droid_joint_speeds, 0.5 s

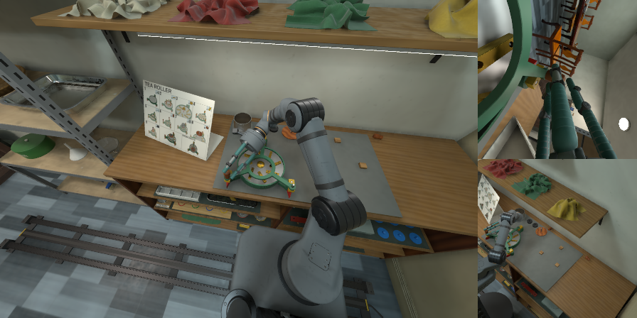R joints 23 -51 54 85 18 112 30, 348 290 106, -80 49 -36, -60 -62 50, 41. Torso joints 691. Base. Camera 12 182 675, 58 11 -81, 18 -98 0

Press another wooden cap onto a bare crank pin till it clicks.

[0.00, 0.16, -0.11, -0.19, -0.32, 0.15, 0.07, 0.68, 0.000, 0.000, 0.000, 0.000]
